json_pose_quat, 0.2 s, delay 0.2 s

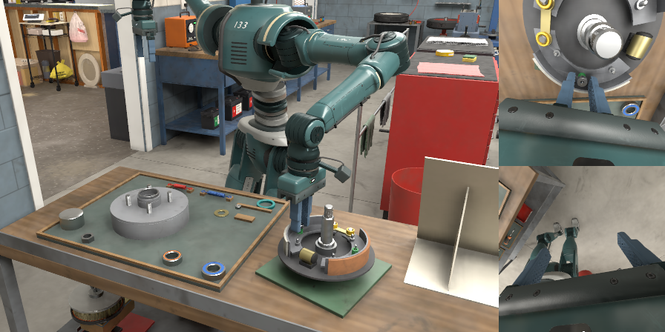R 302 -286 1188, 0 0 -100, 0 -100 0, 110. L 283 595 955, 0 0 -100, 95 32 0, 23. Base. Camera 810 1270 1444, -47 -79 -39, -86 51 0
{"right": {"position": [0.302, -0.286, 1.188], "rotation": [0.000, -1.000, 0.000, 0.000], "gripper": 0.110}, "left": {"position": [0.283, 0.595, 0.955], "rotation": [0.001, 0.582, 0.813, -0.001], "gripper": 0.023}, "base": [0.000, 0.000, 0.000]}

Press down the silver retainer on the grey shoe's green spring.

{"left": {"position": [0.283, 0.595, 0.961], "rotation": [0.000, 0.582, 0.813, 0.000], "gripper": 0.030}}
